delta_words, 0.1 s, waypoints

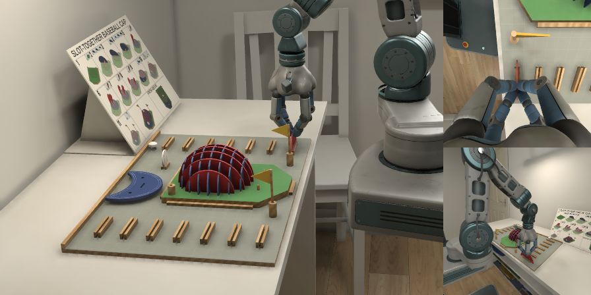R 140 602 1652, 0 100 0, -54 0 84, 6, tips 0 -12 157, 13 0 157, 0 13 157, -12 0 157. Base. Camera 1426, -2 36 93, 100 5 0

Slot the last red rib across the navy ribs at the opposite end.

R up 20 close 6t500507497i488500494m500489494r511500494 B500500500
